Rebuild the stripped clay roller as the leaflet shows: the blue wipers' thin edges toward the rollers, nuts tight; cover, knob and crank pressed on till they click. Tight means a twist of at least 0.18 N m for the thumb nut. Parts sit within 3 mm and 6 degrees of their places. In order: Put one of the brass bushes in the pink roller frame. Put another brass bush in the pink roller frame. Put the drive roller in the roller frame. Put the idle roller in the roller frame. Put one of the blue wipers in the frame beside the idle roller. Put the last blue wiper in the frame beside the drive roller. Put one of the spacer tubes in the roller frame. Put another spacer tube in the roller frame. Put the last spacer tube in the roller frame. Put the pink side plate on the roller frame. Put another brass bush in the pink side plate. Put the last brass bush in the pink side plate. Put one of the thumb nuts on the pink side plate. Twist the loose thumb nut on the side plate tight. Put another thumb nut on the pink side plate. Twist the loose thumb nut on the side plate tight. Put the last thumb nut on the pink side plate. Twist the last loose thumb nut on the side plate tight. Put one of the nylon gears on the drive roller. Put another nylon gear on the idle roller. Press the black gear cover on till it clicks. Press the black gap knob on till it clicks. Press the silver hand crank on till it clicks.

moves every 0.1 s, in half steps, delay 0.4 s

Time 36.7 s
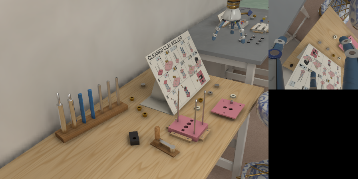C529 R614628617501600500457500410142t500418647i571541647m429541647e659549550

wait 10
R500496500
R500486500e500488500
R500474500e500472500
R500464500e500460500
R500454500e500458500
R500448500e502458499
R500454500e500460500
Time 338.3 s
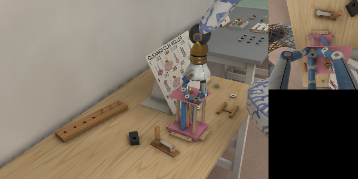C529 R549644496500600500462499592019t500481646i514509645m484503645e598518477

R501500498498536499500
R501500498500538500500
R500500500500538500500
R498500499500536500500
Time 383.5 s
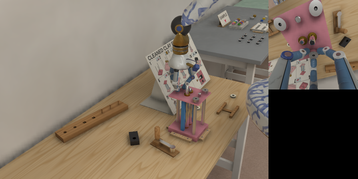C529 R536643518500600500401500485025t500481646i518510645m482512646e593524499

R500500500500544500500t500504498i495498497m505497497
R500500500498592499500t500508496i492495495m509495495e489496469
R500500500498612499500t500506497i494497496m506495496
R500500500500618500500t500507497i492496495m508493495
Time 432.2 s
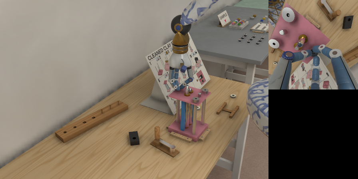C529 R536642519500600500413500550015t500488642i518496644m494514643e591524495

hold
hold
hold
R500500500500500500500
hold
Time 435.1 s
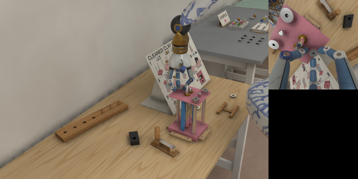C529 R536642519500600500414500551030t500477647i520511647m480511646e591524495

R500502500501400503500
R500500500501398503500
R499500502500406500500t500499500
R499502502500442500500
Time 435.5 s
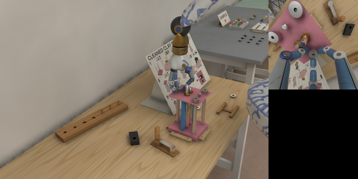C529 R536644519500600500402500522029t500478647i520511647m481511646e592525497

R500502500500480500500
Rt500499500
hold
Rt500502500i497498500m502499500
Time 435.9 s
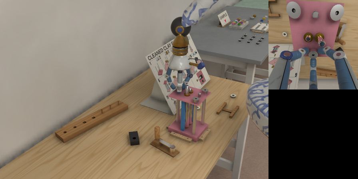C529 R536644519500600500413500450028t500478647i519511647m481511646e594525503

Rt500504500i496497500m504497500
Rt500505500i496497500
Rt500503499i495497498m504497498
Rt500511494i485491491m514492492
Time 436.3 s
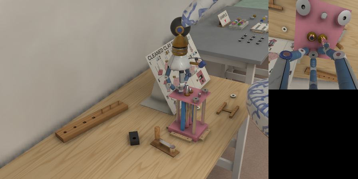C529 R536644519500600500418500442028t500478646i519511647m481511646e594525504

Rt500519490i476486484m523487485
Rt500518490m522487485
Rt500519489i474486482m524486483
Rt500520489i473486482m524485483
hold
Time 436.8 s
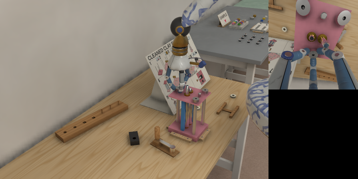C529 R536644519500600500418500443021t500481646i516509646m484509646e594525504

hold
R500498500500516500500
R500498500500532500500
R500498500500538500500
R500500500500538500500i471488481m522482483
R500500500500538500500
R500498500500538500500i470491482m521479483
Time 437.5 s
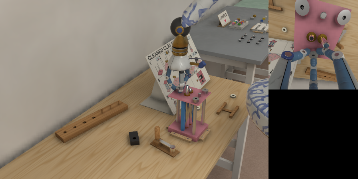C529 R536644519500600500416500446019t500483645i516508646m486510645e594525504

R500498500500538500500
R500500500500538500500
R500500500500538500500i470493482m519478483
R500500500500536500500i469495482m518476483
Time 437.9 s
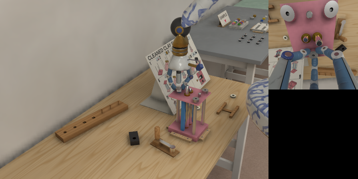C529 R536644519500600500404500472019t500483645i517505645m488512645e593525502

R500500500500528500500i468497481m516475483
R500500500500518500500
R501500503500514500500t501520489i470500484m516472483
R501498503500514500500
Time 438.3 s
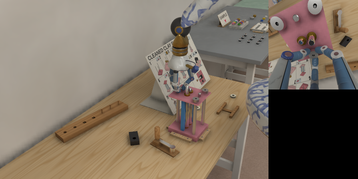C529 R536644519500600500400500501019t500483645i518503645m490513645e592525500

R501498503500514500500t501520489i470502484m516470482
R499500504500514500500
R500500500500498500500t501520489i470504485m515468482
hold
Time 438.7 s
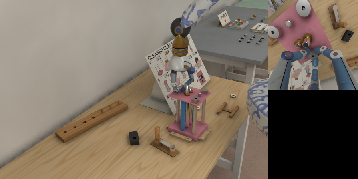C529 R536644518500600500401500516018t500483645i515502644m489514645e592525498

Rt501520489i471505486m515467481
hold
Rt501521488
R502500504t501516492i478501490m514474486
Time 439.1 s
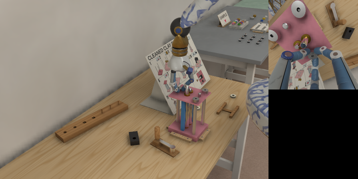C529 R536644518500600500402500522017t500483645i514502644m488514645e591525498

R503500507t500506498i493500498m506493497
R503498507t500499500i501500500m499500500
R503498507t500499500i500501500
Rt500498499i500502499m497499500
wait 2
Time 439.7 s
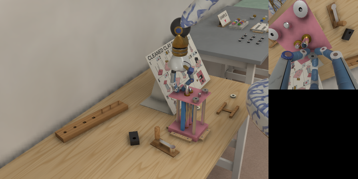C529 R536644518500600500402500520018t500482645i514504645m488514645e592525498

R501474503i496501499m499500500
R501446503t500498501i498503499m497502500
R508432505t500496501i502506500m495500500
R517434511t500496501i505506501m495499500
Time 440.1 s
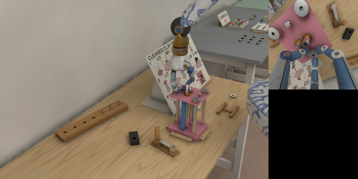C529 R536644519500600500402500521024t500480645i519504645m485515646e592525498

R539464528498496499500t500494501i507506502m493499501
R563500546
R576526556500496500500
R580538557501496498500
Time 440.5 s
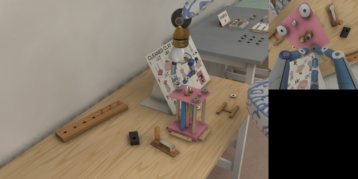C529 R537634519500600500402500521026t500478645i517507644m483515646e597521497

R582544558501496498500i501501500m499500500
R582544561500496500500
R582542561500496500500
R582542558501496498500
